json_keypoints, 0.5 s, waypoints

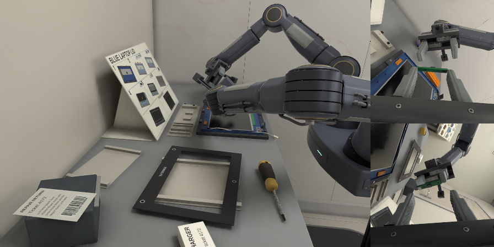R 522 -139 148, -7 100 -6, -49 2 87, 59. L 509 -79 134, 2 -99 -12, -68 -10 73, 49. Base. Camera 496 910 396, 13 -92 -37, -99 -14 1
{"right": {"points": [529.4, -258.7, 155.3, 541.0, -140.0, 113.7, 502.2, -138.3, 182.2]}, "left": {"points": [506.2, 40.3, 147.7, 485.9, -82.4, 158.8, 532.4, -75.4, 108.7]}, "base": [0.0, 0.0, 0.000]}

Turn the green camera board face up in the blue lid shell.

{"right": {"points": [528.0, -233.5, 152.4, 538.7, -114.1, 112.7, 499.9, -113.8, 181.3]}, "left": {"points": [507.5, 45.5, 140.2, 491.6, -74.5, 166.3, 522.3, -74.6, 113.7]}}
